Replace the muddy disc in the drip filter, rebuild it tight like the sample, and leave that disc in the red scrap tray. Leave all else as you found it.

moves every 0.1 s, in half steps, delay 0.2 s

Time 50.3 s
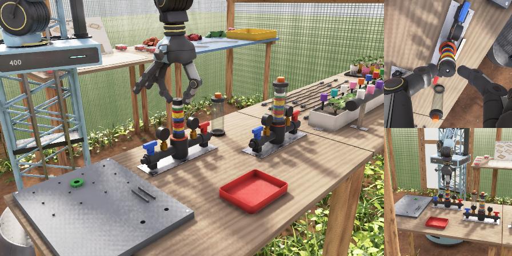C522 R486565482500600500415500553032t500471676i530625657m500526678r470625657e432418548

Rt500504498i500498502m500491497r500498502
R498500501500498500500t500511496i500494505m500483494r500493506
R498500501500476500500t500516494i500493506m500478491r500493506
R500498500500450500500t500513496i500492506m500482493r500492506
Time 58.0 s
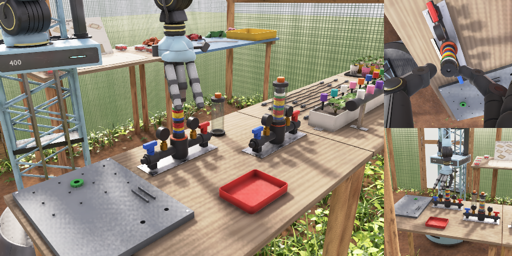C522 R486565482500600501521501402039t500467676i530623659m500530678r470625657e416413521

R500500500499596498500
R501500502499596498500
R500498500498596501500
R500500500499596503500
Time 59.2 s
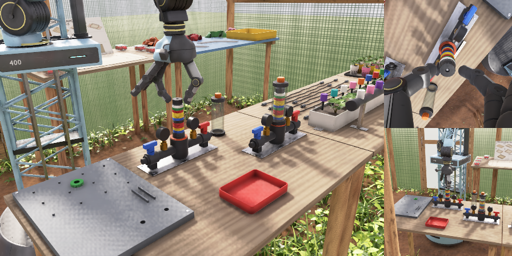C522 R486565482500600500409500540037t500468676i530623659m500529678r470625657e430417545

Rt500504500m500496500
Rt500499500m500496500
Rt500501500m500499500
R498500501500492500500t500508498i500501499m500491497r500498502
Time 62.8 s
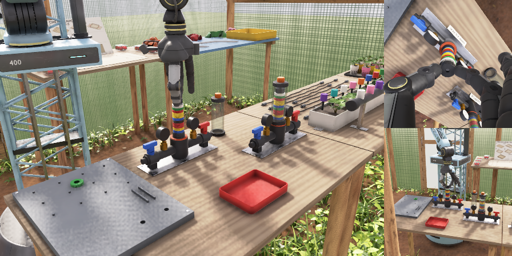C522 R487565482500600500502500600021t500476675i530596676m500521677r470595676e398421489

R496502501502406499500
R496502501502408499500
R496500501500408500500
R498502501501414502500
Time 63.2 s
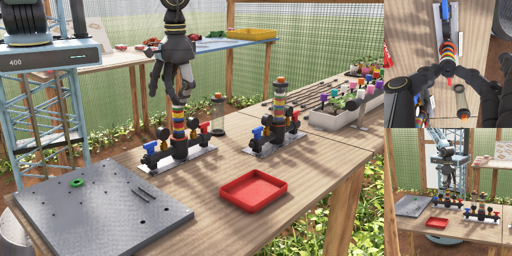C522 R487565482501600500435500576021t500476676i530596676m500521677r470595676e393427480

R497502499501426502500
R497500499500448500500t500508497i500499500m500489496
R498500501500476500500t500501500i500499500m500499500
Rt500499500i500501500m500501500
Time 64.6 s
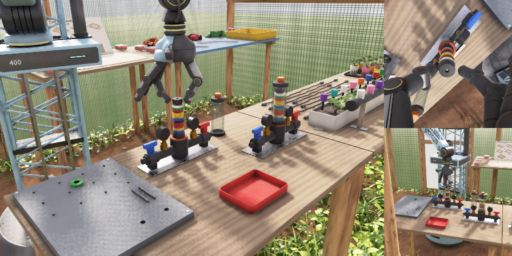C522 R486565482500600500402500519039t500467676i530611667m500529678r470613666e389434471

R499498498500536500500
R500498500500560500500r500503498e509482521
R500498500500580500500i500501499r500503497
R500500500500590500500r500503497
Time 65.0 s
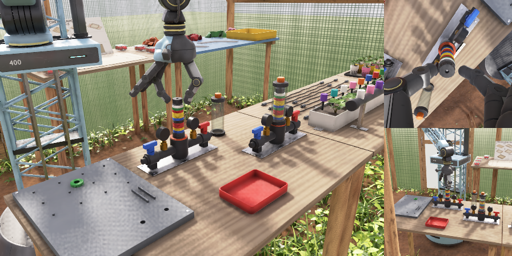C522 R486565482500600500405500531039t500467676i530624658m500529678r470621660e389433472

R500498500498592501500
R500498500498592501500
R500498500500592500500
R500500500500592500500
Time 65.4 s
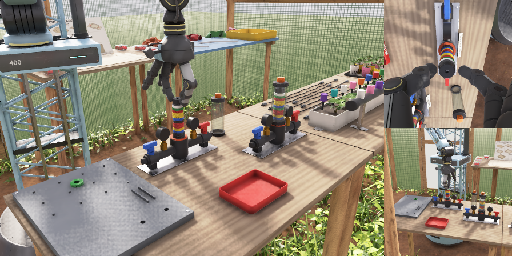C522 R486565482500600500437500577039t500467676i530624658m500529678r470624657e393427480

R500498500498592501500
R498498501498594501500
R498498501500596500500
R500500500500596500500
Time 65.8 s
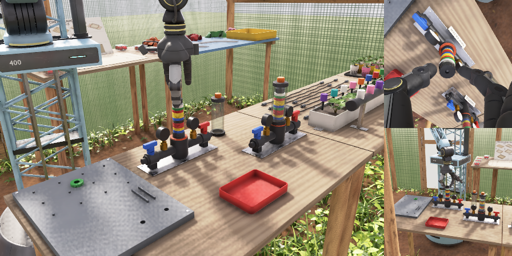C522 R486565482500600500511500599039t500467676i530623658m500529678r470624657e398421489

R500500500498596501500
R500498500498596501500
R500498500499596498500
R500500500499596498500
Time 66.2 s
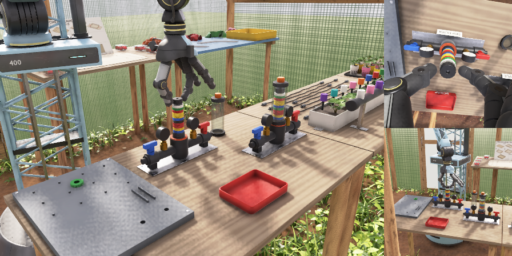C522 R486565482500600500575500566039t500467676i530623658m500530678r470624657e403417498

R498500501500596500500
R498498501500596500500
R500498500498596501500
R500500500498596501500
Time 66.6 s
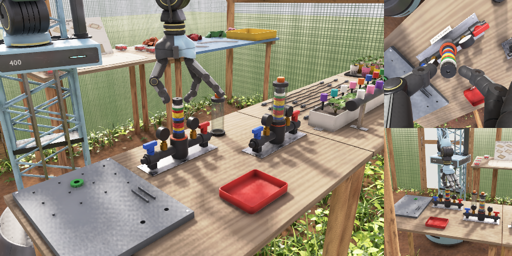C522 R486565482500600500600500498039t500467676i530623658m500530678r470624657e407414507

R500500500500596500500
R500498500500596500500
R500498500500596500500
R501500502500596500500
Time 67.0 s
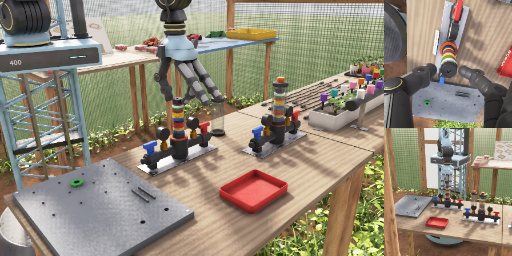C522 R486565482500600500572500431039t500467676i530623658m500530678r470624657e412413516

R498500501498596501500
R497498499498596501500
R500498500500596500500
R500500500500596500500e520502530
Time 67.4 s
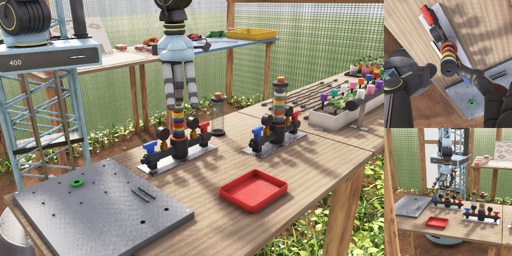C522 R486565482500600500506500400039t500467676i530623658m500530678r470624657e417412524

R500500500498596501500
R500500500498596501500
R501500502500596500500
R500500500500596500500
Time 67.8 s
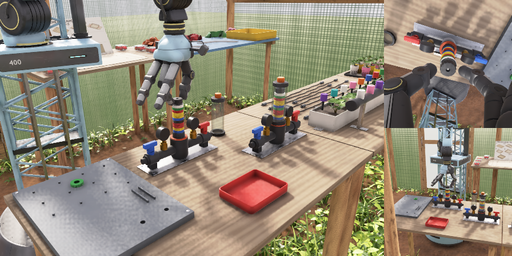C522 R486564482500600500437500422039t500467676i530623658m500530678r470624657e421413531

R500500500498596501500
R500500500498596501500
R500498500500596500500
R499498498500588500500t500503500m500498500
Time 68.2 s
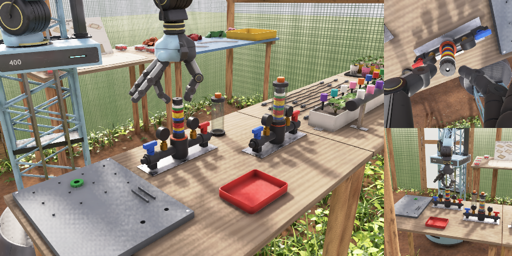C522 R486564482500600500401500485039t500467676i530623658m500530678r470624657e427415540

R500500500498574501500t500507500m500494500
R500500500498548501500t500510500m500491500
R500500500500520500500t500502500i500501499m500498500
Rt500506498i500499501m500491497r500496504
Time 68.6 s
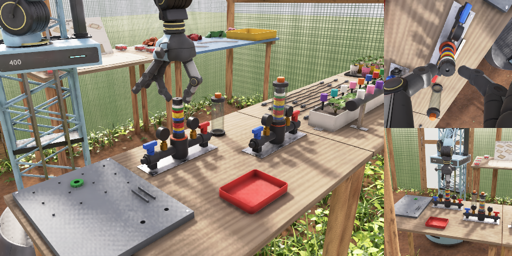C522 R486564482500600500413500549034t500470676i530623658m500527678r470624657e431417548

Rt500511496i500495504m500484494r500493506
Rt500514495i500492506m500479492r500493506
R498498501500500500500i500492507m500481493r500492506
R498498501500496500500t500515495i500492506m500480493r500492506
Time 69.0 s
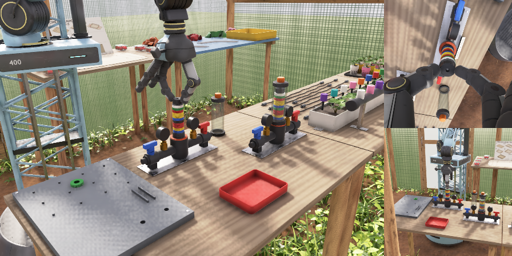C522 R486564482500600500418500557024t500474675i530621660m500521677r470621660e432418549

R500498500500474500500i500492505r500492506
R500498500500448500500i500492505r500492505
R498500501500424500500i500492505r500492505
R498500501500410500500i500492505m500480492r500493504
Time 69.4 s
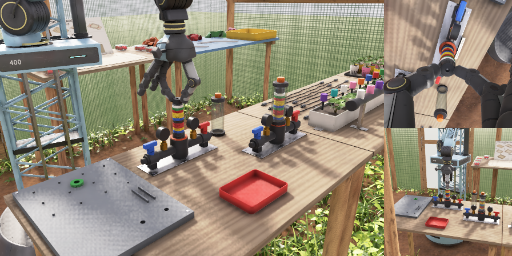C522 R486564482500600500414500550022t500475675i530611668m500521677r470612667e431417548

R498500501500404500500i500493504r500493504
R500498500502404499500
R500498500503404501500
R498500501500402500500i500498501r500497501
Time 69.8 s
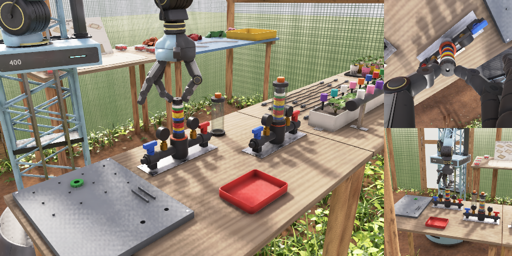C522 R486564482500600499401500488022t500475675i530601674m500521677r470603673e427415541

R498500501500402500500
R498500501502404499500r500497501
R500500500502404499500i500499500r500496501
R498498501502404499500
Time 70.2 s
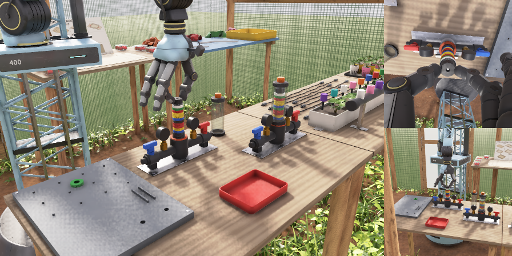C522 R486564482500600500435499424022t500476675i530598675m500521677r470598675e422413532

R499500503500404500500i500499500
R498500501500404500500t500513496i500497501m500479492
R498500501503404501500
R498500501503404501500
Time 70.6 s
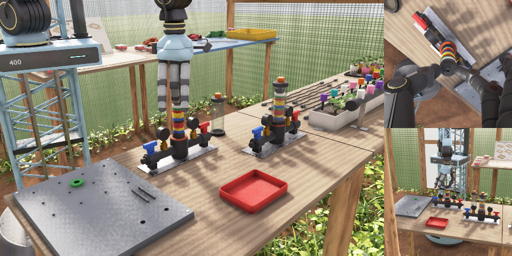C522 R486564482500600500503499400022t500476675i530597675m500522677r470594676e417412524

R498500501502402499500
R499500503500402500500
R499500503501404502500
R499500503503404501500
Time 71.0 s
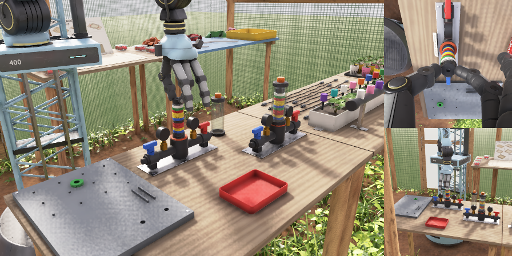C522 R486564482500600500570500429022t500477675i530595676m500522677r470594676e412412516

R498500501502404499500
R497500502502404499500e473510455
R498500504501404502500
R497502502501404502500
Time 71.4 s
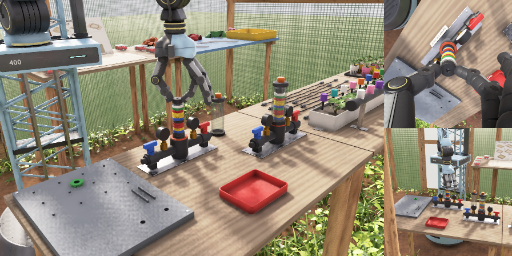C522 R486564482500600500600500494022t500476675i530595676m500522677r470594676e408414508

R498500504500402500500
R497500502502402499500
R497502502503404501500
R497502502501404502500
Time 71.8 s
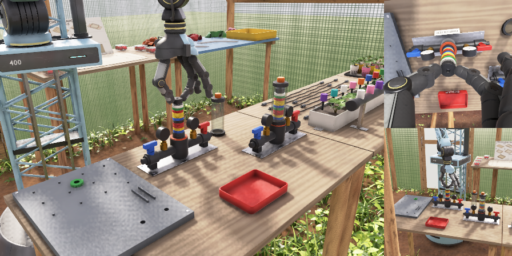C522 R487564482500600499577500563022t500476675i530595676m500522677r470594676e403416499

R497502502500404500500
R497502502500404500500
R497502502501404502500
R498502501501404502500
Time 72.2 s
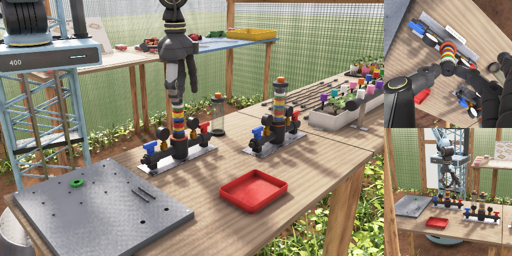C522 R487564482500600500514500599022t500476676i530595676m500521677r470594676e398420490

R498502501503406501500e475532452
R497502502503408501500
R498502501500408500500
R498502501500412500500
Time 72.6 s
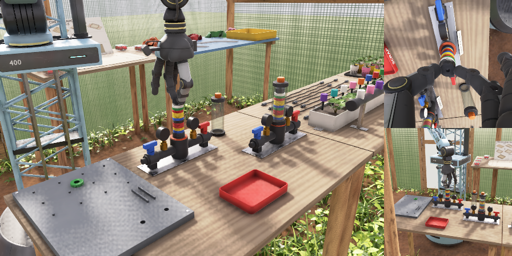C522 R486564482500600500444500583022t500476676i530595676m500521677r470594676e393426481

R498502501500424500500
R498500501503442501500
R498496501501470502500
R498496501
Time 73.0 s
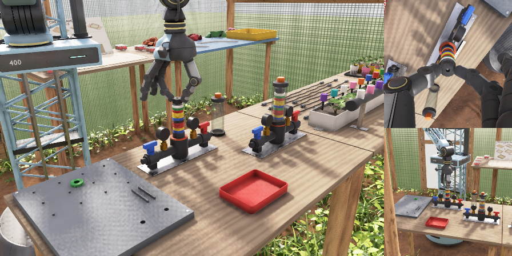C522 R486564482500600500405500532022t500476676i530595676m500521677r470594676e389432473

R498496501
hold
hold
hold
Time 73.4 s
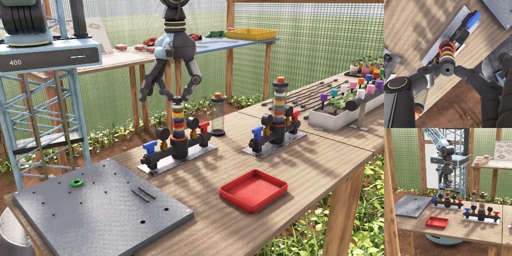C522 R486563482500600500402500519022t500476676i530595676m500521677r470594676e388433471

R500486500
R503474498500504500500
R515466486500514500500
R531468468500528500500e508502502
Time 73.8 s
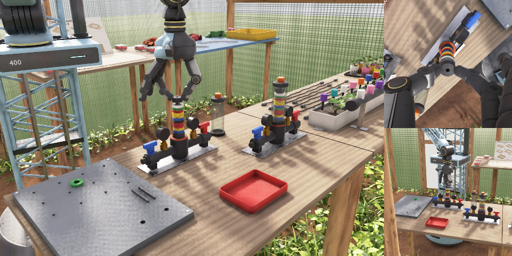C522 R486562482500600500402500519022t500476676i530595676m500521677r470594676e388433472

R553484449500544500500
R567500435500554500500
R574510430500562500500
R572516431497564499500
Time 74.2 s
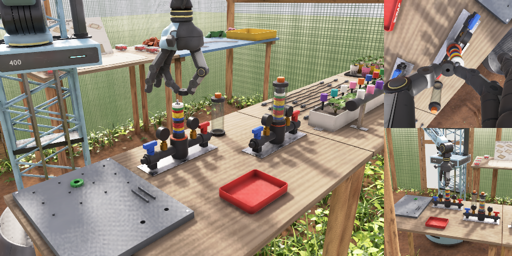C522 R493556475500600500408500539022t500476676i530595676m500521677r470594676e391433472

R559532440497564499500
R549552454497566499500
R531576468497566499500
R518594483496566498500
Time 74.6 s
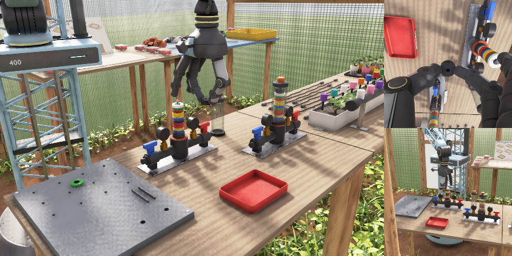C522 R507559462499600501431499573022t500476676i530595676m500521677r470594676e404442472

R510602489496564498500
R508604490499564498500e539548498
R507602493499560498500e537550498
R504596492497552499500
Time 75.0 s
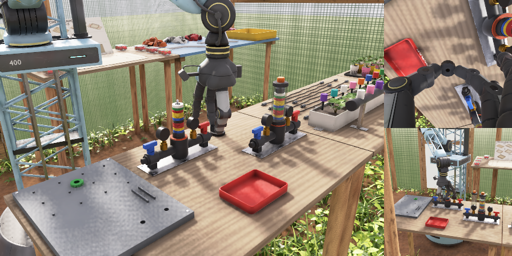C522 R513579456499600500481500598022t500476676i530595676m500521677r470594676e415452473

R504580495497538499500
R502566499499524498500
R499550498
R498540501500502500500
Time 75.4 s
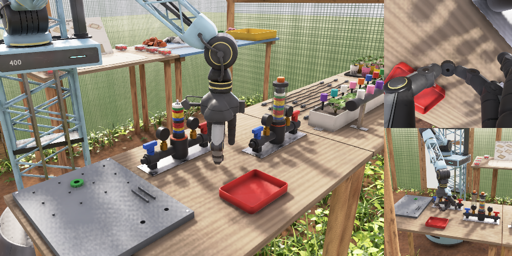C522 R515600455499600500520500598022t500476676i530595676m500521677r470594676e423463473

R500526500
R498518501
hold
hold
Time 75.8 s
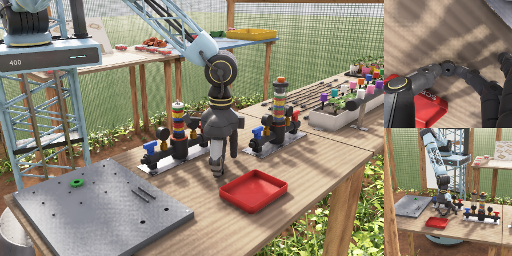C522 R515609454499600500525500597022t500476676i530595676m500521677r470594676e426468473

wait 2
R500502500t500510496m500484494
R500500500t500503499m500495499
Rt500499500m500500501
Rm500501500
